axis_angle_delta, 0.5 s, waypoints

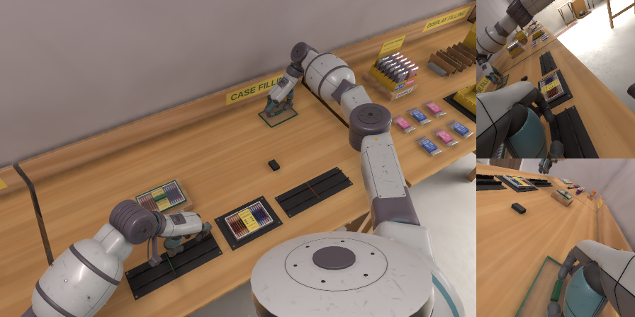R 881 -496 9, -1 0 -100, -4 100 0, 28, tips 24 24 133, 24 92 135, 9 54 92. L 529 93 65, -2 0 -100, -5 100 0, 22, tips 24 -28 134, 25 -88 135, 9 -54 93. Base. Camera 103 229 1025, 51 -35 -79, -53 -85 3

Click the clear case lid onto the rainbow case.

right position: 0.0 0.0 -0.3; rotation: -0.56 -0.83 -0.05 0.1; gripper: 2.2; thumb: 0.0 0.4 0.0; index: 0.0 -0.5 0.0; middle: 0.0 0.0 0.0
left position: 0.0 0.0 0.0; gripper: 2.2; thumb: 0.0 0.0 0.0; index: 0.0 0.0 0.0; middle: 0.0 0.0 0.0
base: -0.1 0.0 0.0
